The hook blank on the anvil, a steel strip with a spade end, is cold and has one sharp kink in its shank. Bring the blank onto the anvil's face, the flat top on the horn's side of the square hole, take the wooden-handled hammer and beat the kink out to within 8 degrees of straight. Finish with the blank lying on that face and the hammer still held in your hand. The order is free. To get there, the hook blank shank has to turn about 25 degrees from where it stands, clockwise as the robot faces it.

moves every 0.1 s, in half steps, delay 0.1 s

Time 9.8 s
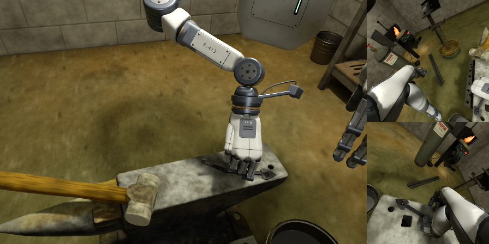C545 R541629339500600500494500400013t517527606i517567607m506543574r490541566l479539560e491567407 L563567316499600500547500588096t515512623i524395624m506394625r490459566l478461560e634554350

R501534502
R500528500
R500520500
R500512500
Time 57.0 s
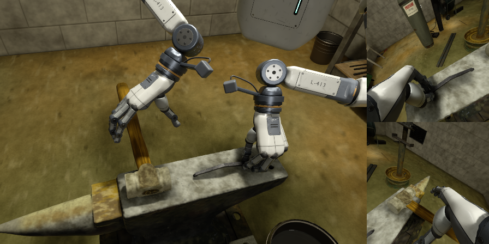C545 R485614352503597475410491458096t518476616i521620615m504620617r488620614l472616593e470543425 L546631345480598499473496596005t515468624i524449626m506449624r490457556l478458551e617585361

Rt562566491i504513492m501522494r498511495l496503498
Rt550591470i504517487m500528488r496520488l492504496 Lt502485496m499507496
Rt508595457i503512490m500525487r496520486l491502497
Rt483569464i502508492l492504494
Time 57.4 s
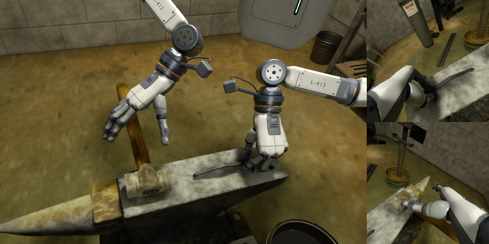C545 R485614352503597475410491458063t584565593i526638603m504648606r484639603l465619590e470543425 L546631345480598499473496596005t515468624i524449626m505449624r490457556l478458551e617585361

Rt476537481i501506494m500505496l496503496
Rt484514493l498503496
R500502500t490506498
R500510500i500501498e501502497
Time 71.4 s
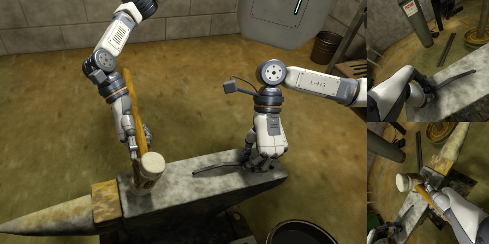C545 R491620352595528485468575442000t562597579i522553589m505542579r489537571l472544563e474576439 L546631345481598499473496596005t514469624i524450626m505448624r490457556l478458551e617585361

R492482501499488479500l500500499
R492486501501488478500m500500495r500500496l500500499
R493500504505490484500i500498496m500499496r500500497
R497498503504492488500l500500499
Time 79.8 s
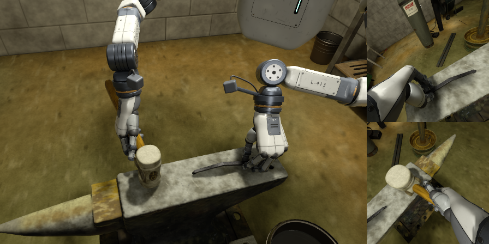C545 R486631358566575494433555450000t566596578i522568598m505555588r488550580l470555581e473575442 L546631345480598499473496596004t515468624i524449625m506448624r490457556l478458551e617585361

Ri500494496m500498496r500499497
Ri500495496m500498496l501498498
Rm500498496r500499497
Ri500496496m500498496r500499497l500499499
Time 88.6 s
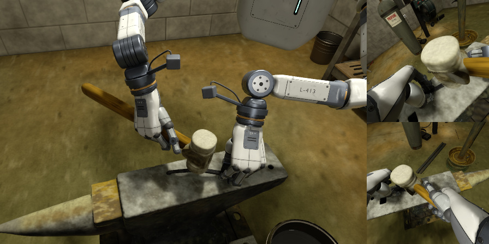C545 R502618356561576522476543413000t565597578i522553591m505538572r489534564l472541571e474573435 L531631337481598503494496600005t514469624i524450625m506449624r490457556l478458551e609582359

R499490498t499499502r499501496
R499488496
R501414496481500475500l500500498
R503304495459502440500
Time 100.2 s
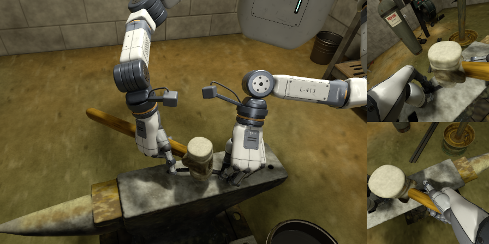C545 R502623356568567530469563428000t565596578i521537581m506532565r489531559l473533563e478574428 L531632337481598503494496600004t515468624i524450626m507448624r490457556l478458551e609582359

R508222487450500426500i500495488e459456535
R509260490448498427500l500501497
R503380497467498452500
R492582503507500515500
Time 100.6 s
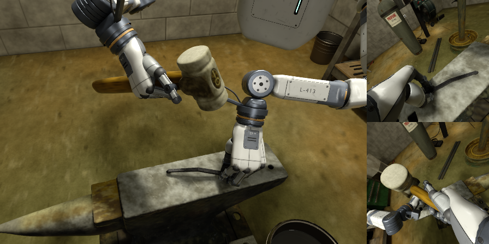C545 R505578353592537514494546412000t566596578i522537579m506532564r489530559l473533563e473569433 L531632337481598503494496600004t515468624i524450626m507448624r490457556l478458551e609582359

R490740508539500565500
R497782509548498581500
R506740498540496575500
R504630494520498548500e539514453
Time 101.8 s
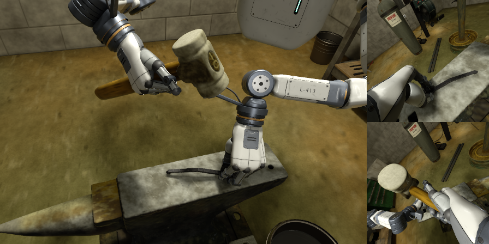C545 R504590354587546516488551415000t567595578i521536578m506532564r489530558l473533562e473571433 L531632337481598503494496600005t516468624i524449626m506448624r490457556l478458551e609582359

R500770506547498577500e542536454
R509730495537498572500e563536430
R504600494e531514462
R499448517497496497500l500500496e476488523
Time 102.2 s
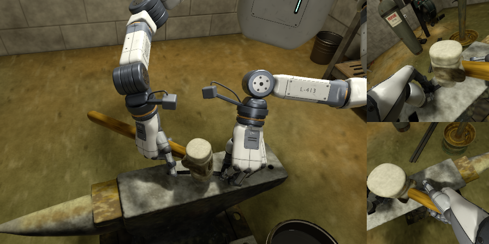C545 R502632353562572530463561430000t568595577i521530573m504528561r488530557l473534563e482575423 L532632337481598503494496600004t516467624i524448626m506447625r490457556l478458551e609582359

R499330517478496461500i501501493r501503495e450470551
R503236497457500434500e448454547
R510226486447500423500
R510288492452498427500
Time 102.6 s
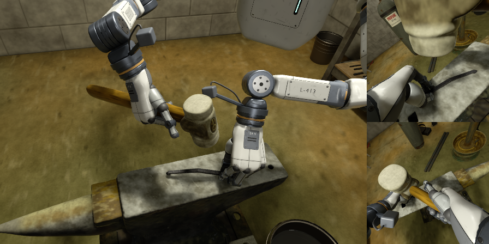C545 R504588354586548517487553416000t566596578i522535578m506531564r489530558l473532562e473569432 L531632337481598503494496600004t516468624i524449626m506448624r490457556l478458551e609582359

R499458498481498475500
R489656506520500540500 Lt502483494i497509496
R491774511546498575500
R501762504546498575500e544532449
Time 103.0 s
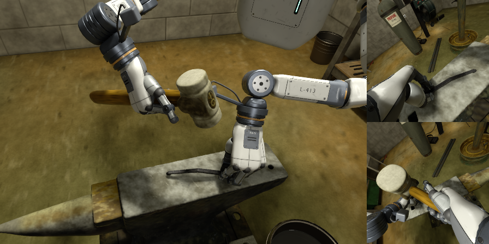C545 R503611355578558524479560423000t566596578i521535578m505531564r489530558l473532562e476574431 L531632337481598503494496600004t516468624i524449626m506449624r490457556l478458551e609583359

R511714494534498571500e559528431
R503564495509498533500e521506474
R498428520494496489500e470484529
R498400518492498482500
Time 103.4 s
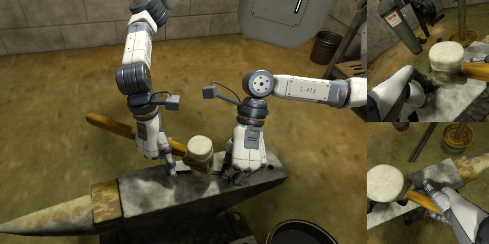C545 R502628356565570531467562429000t565596578i521532576m505530563r489529557l473533562e479575426 L531632337481598503494496600004t515468624i524449626m506449624r490457556l478458551e609582359

R497430499r500503495
R503472497495496497500
R499490496495498497500
hold
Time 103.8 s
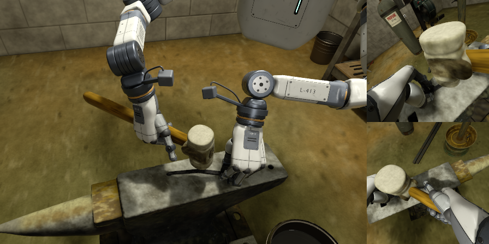C545 R502620356566568531469562428000t565596578i521533577m505530563r489529558l473533562e477573427 L531632337481598503494496600004t515468624i524449626m506448624r490457556l478458551e609582359

R499480498492500494500
R503394495476502468500
R505286490457502434500
R506258487445502424500 Lt501483495
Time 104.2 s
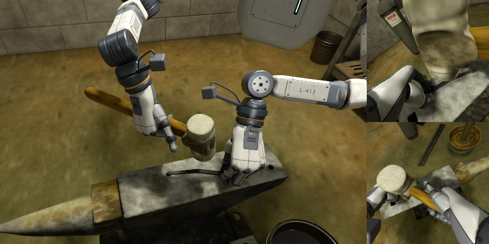C545 R504599354580555522481559421000t564597578i521534578m505531564r489529558l473532562e474570430 L531632337481598503494496600004t515468624i524449626m506448624r490457556l478458551e609582359

R506316494452500434500
R497504503489500487500e498512513
R487692506527500550500
R493784511550498578500
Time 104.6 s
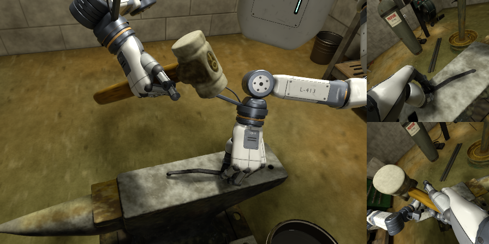C545 R503597354584550518485555417000t565596578i521533577m505530563r489529558l473533562e474572432 L531632337481598503494496600004t515468624i524449626m506448624r490457556l478458551e609583359

R505756503543498576500
R509690495529498562500
R499528496503500520500e506496485
R496396520489498480500
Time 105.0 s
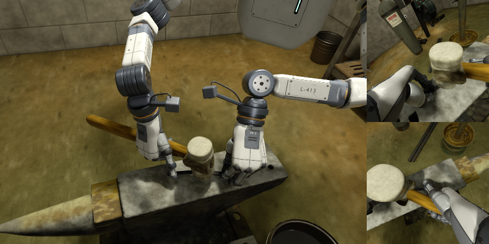C545 R502632354562572531464561429000t566596577i521529573m504528562r488529557l473534562e481576424 L531632337481598503494496600004t514468624i524449626m506448624r490457556l478458551e609582359

R499286511469500447500r501504495
R505220490452500426500
R511246488447498425500
R504340494459498442500
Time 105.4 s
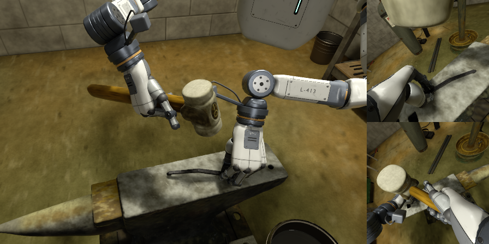C545 R505584354588545516489551415000t565596578i521534578m506531564r489529558l473532562e473570432 L531631337481598503494496600004t514468624i524449626m506448624r490457556l478458551e609582359

R496538501497498499500e501508508
R490716508534500556500
R495786510550500580500
R504744501542498574500
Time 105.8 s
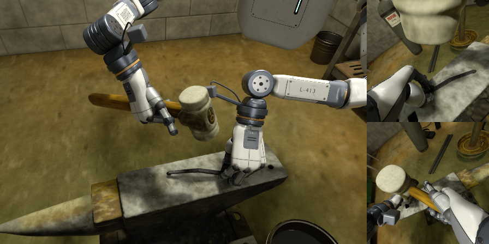C545 R503618355574561526476562425000t565596578i521534577m505530563r489529557l473532562e477574429 L531632337481598503494496600004t514468624i524449626m506448624r490457556l478458551e609583359

R506660494526498557500
R496498501498498513500
R500374519485496473500m501506496e454474545
R501268504466498444500e446456548
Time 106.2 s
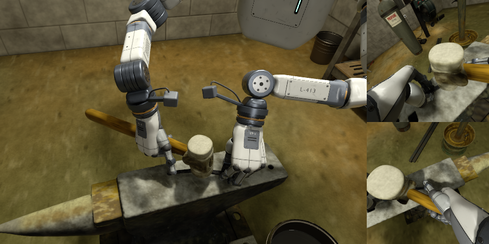C545 R502624356567568530469563428000t564597578i521534578m505530563r489529557l473532562e478575428 L531632336481598503494496600004t514468624i524449626m506448624r490457556l478458551e609582359

R508216487449500424500e461458534
R509256490447500425500r499503494e480480522
R503376497467498452500e496500512
R494576502506500513500e506516504
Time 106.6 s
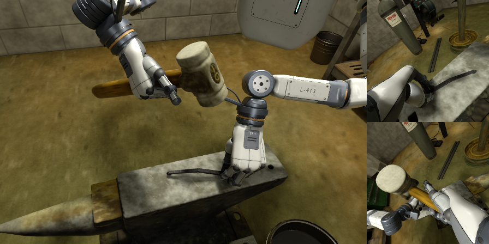C545 R505578353592537514494546412000t565596578i521534577m505530563r489529557l473532562e473569433 L531631337481598503494496600004t514468624i524449626m506448624r490457556l478458551e609582359

R490740508539500565500e519528487
R497780509548498579500
R506740498540496575500
R506634494521498550500
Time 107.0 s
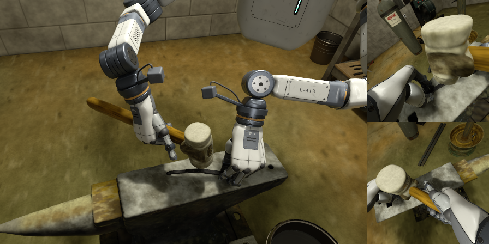C545 R503631354565569531467563430000t566596578i521532575m505529562r488529557l473533562e481576424 L531631337481598503494496600004t514468624i524449626m506448624r490457556l478458551e609582359

R498470507497498505500
R498352520483498468500
R500252500462500439500e448456547
R508220487447500423500e460456532
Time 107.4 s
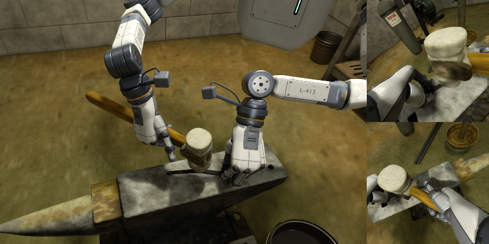C545 R503606355577559523477560423000t565596578i521534578m505531564r489529557l473532562e475572430 L531631337481598503494496600004t514468624i524449626m506448624r490457556l478458551e609582359

R509272490450498426500
R501416497475498462500
R493618504513500527500
R491760510543500572500
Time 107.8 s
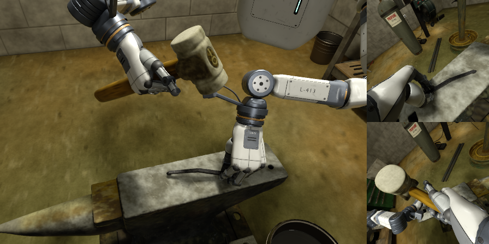C545 R504590353588545516489551415000t566596578i521534577m505530563r489529557l473532562e474571433 L531631337481598503494496600004t514468624i524449626m506448624r490457556l478458551e609582359

R500774506548498579500
R509728495537498572500
R504598494
R497444516495496497500e474482522
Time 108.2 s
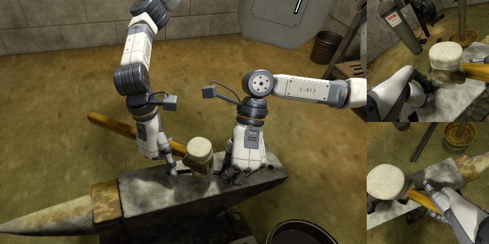C545 R502632353562572531464561430000t567596577i521529573m504528561r488529556l473534562e482577423 L531631337481598503494496600004t514468624i524449626m506448624r490457556l478458551e609582359

R494400519492496482500e459474535
R495422504490498489500e477478514 Le501496496
hold
R499490498
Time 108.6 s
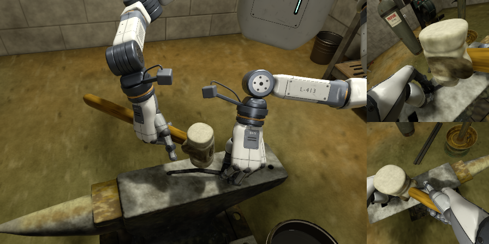C545 R502620356566568530469562428000t565596578i521533577m505530563r489529557l473533562e478573427 L531632337481598503494496600004t514468624i524449626m506448624r490457556l478458551e609582359

R499488496
R499422492477506487500
R502324487451514472500
R501272485437516458500
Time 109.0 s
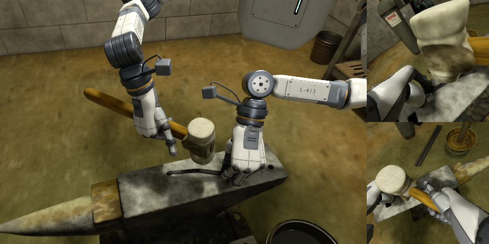C545 R503604354573566518470554422000t564597578i521534577m505530563r489529557l473533562e474571432 L531631337481598503494496600004t514468624i524449626m506448624r490457556l478458551e609582358

R505298490443510445500
R501444497474502473500e494506525
R491642503517500530500e509520501
R491766510546500569500e528536471
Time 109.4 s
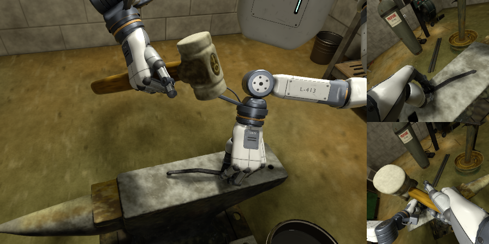C545 R503594352579561505471544415000t565596578i521533577m505530563r489529557l473533562e472571437 L531631337481598503494496600004t514468624i524449626m506448624r490457556l478458551e609582359

R500756506547498571500e547544444
R509706495534498564500e563542424 Lt503483495
R506614494519500542500e544522449
R500482519503498503500e487492511
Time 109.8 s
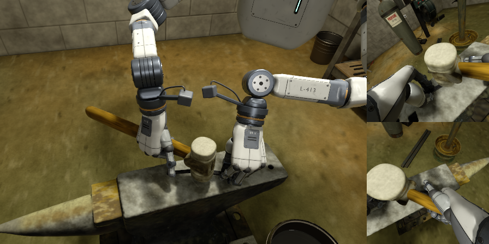C545 R501633350550584522452548427000t567596576i521527571m504527560r487529556l473534563e481577425 L532631337481598502494496600004t515467624i524449626m506447625r490457556l478458551e609582359

R498368526486498471500e453472548
R497262505464500443500e446454554
R506224487448500427500r500503494e461456541
R508270491449500431500e479478530
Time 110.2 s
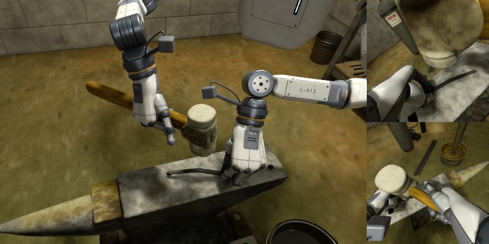C545 R503593353577564507470546417000t565596578i521534577m505530563r489529557l473533562e472570436 L531631337481598503494496600004t515468624i524450625m506448624r490457556l478458551e609582358

R499416498473500465500e496504518
R491618503515498525500e510520499
R492758509546498567500e527534474
R502760506548498573500e543540447
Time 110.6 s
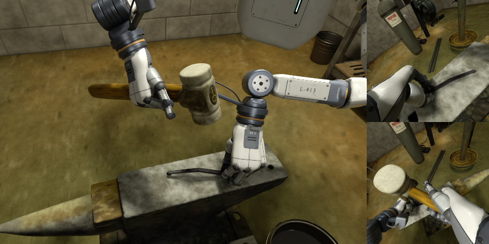C545 R502611354570570513466550420000t564596578i521534577m505530563r489529557l473533562e474573435 L531632337481598503494496600004t515468624i524450625m506449624r490457556l478458551e609582359

R509708495535498566500e560540429
R506626494520500546500e547524444
R499496517504498507500
R499498496499500498500 L499504496
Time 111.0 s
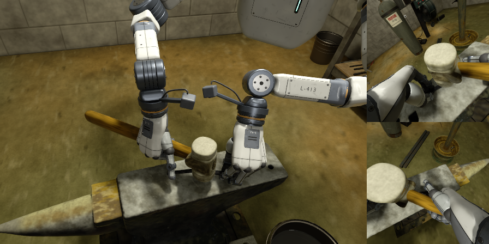C545 R502631353552582523454550426000t566596577i521529573m504528561r488529556l473534562e479577428 L531632337481598503494496600004t514468624i524450625m506448624r490457556l478458551e609582359

R494512481
hold
R499510504 Li496513495
R499510504504500507500
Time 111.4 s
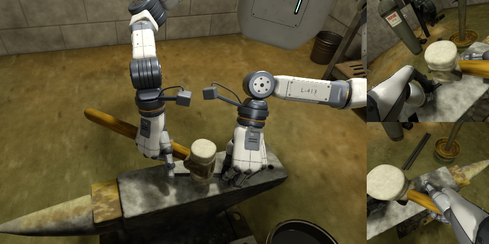C545 R501631349553582520454548425000t565596578i521529574m504528561r488529556l473534562e480577426 L532632336481598503494496600005t516467624i524447626m506447625r490457556l478458551e609582358

hold
R501500508
R500486513505500503500
R501466515504500501500 Li498511496
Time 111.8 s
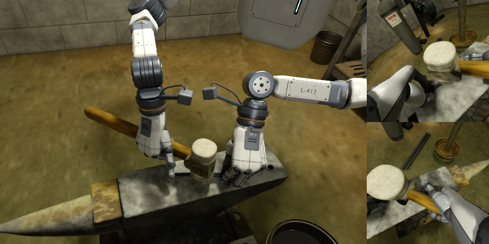C545 R501631351552583521454548426000t565597578i521530574m504528562r488529556l473533562e480577427 L531632336481598503494496600005t515468624i523448626m506447624r490457556l478458551e609582358

R501442515501500497500
R499434511496500495500
R499442504494500494500
R499464504496500493500
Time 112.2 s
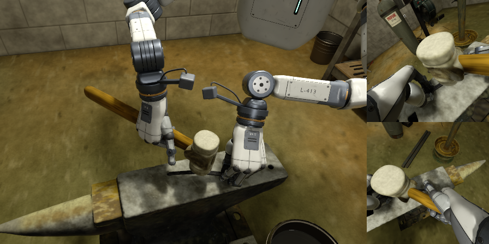C545 R502621354553582523454551427000t564597578i521532576m505529563r489529557l473533562e477574429 L531632336481598503494496600005t515468624i523449626m506448624r490457556l478458551e609582358

hold
R499488498
hold
R499488498492500494500
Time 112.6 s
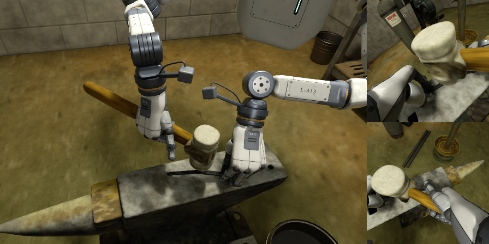C545 R502620354553581524454551428000t564597578i521532576m505529563r489529557l473533562e477573428 L531632336481598503494496600005t515468624i523449626m506448624r490457556l478458551e609582359

R502414493473504475500e476486536
R506312487445510449500e460474562 Lt501483494
R508270480433510434500e464476563
R509310489444506434500
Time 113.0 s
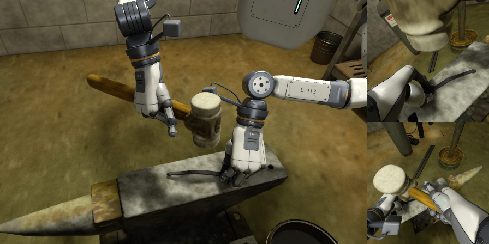C545 R504589351575566500463541416000t564597578i521533577m505530563r489529557l473533562e471569437 L531632336481598503494496600005t515468624i523449626m506448624r490457556l478458551e609582359

R497484499483502480500
R484676510525500542500
R487780517550498574500
R496748508545498571500
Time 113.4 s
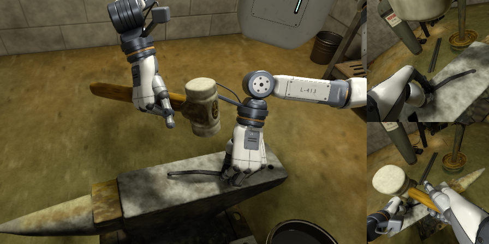C545 R502615353563578509456544422000t564597578i521533577m505530563r489529557l473533562e474575436 L531632336481598503494496600005t514468624i523449626m506448624r490457556l478458551e609582359

R502704499537498566500
R500572500513500532500
R498448526500498494500e474482524
R495504491500500500500 L499500498500500500500t500486496i498513495
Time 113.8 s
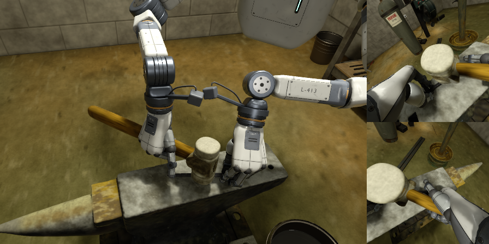C545 R502630353548586517449543426000t565596578i521530575m504528562r488529556l473534562e478577431 L531632336481598503494496600004t514468624i523449626m506448624r490457556l478458551e609582359

Lt502483494i499508496m500506497
hold
L500498500t501488496i498508497m500503500
L498494501
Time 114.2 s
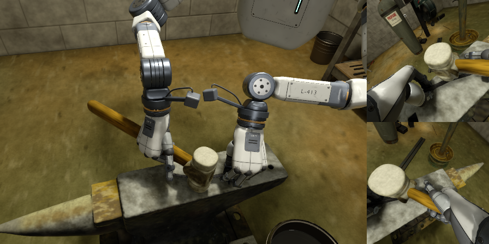C545 R501632348546587514447540426000t565597578i521531575m505529562r489529556l473533562e481578427 L532632336481598503494496600000t515462622i524451625m506453622r490457556l478458551e609582359

R500498506
R499482509501498502500 Lt502488496i497510496m500502499
R496462512497498499500
R490438514494498496500
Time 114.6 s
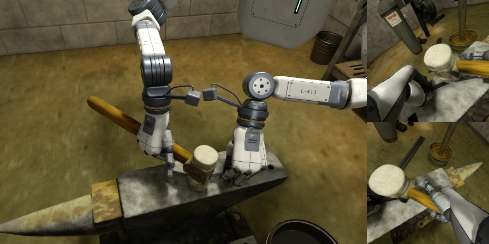C545 R501630350546587516447542426000t564597578i521532576m505529563r489529557l473533562e480577428 L531632336481598503494496600000t514463623i524453624m506454622r490457556l478458551e609582359

R484420516493498492500 Li497506498m500501500
R477422520492498490500 Lt502491497i498504498m500501500
R475436525490498489500
R476452523490498489500
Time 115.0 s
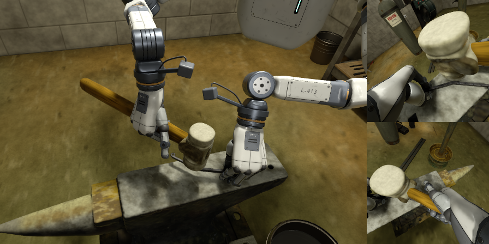C545 R497616355549586515449542425000t564597578i521532576m505529563r489529557l473533562e474573434 L531632336481598503494496600000t514463623i523454624m506453623r490457556l478458551e609582359

R482466517 Lt502490497
R492480507
hold
R499490498
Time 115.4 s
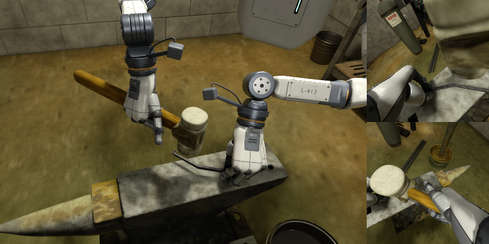C545 R495613357550585515450543424000t564597578i521532576m505529563r489529557l473533562e473571436 L532632336481598503494496600000t514463623i523455624m506454623r490457556l478458551e609582359

hold
R496490499 L501498502500498500500
R486488503 L499498503499494498500
R475488506 L499496503497490497500
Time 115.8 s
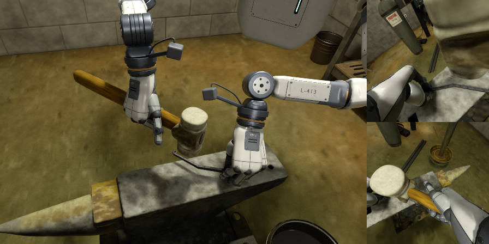C545 R494613357550585515451543424000t564597578i521532576m505529563r489529557l473533562e472571436 L532632336482598502492496600000t514463623i523455624m506454623r490457556l478458551e608582359

R463486510 L497494505496486495500
R458484512 L497496505496484495500
R453484512 L496498508498480494500
R457486510 L496500508497478492500
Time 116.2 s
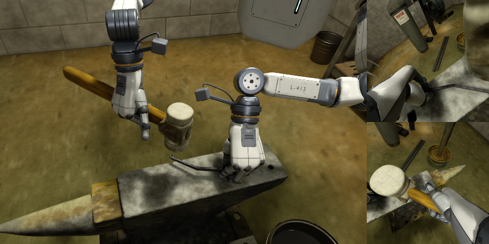C545 R485612360550585515451543424000t564597578i521532576m505529563r489529557l473533562e471570440 L531631337485599498479499598000t514463623i523455624m506454623r490457556l478458551e602583360

R467486507 L498502507496480493500
R479486505 L499502504496484495500
L499502504498488494500t502488497i499502499
R496490501 L499500504499492496500
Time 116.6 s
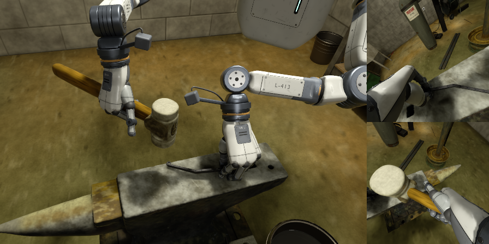C545 R480612361550585515451543424000t564597578i521532576m505529563r489529557l473533562e470569441 L531632338491599494467503594000t514463623i523455624m506454623r490457556l478458551e596584362

R498490501494500496500 L499500503
hold
hold
L501500502t502490497
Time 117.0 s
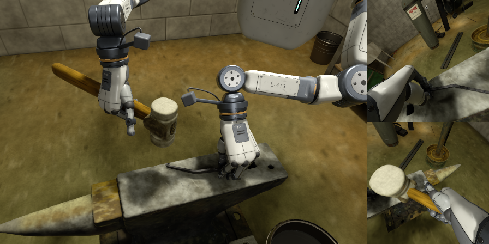C545 R480612362551585515451543424000t564597578i521532576m505529563r489529557l473533562e470569441 L530632338491599494466503594000t514463624i523454624m506453623r490457556l478458551e595584363

R499490498 Lt501496499i500501500m500501500
L499502504t500501500i500499500m500499500
Lt500503500i500497501m500497500
Lt500505500i500495501m500495500
